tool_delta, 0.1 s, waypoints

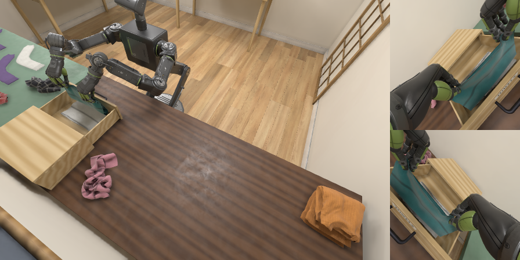R -690 699 753, -2 100 -7, -19 -7 -98, 0, tips 16 39 125, 21 54 127, 3 49 126, -13 47 121, -28 49 109. L -521 699 658, -6 100 -6, 74 8 67, 0, tips 17 -41 125, 22 -54 127, 3 -51 125, -13 -47 122, -28 -49 109. Base. Camera 886, 4 83 56, 100 -5 0

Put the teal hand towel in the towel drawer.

R497507534499500501500t506544474i497472486m503486492r500500500l500500500 L497493534500500501500t505458474i497528486m502511494r500500500l500500500 B500499500
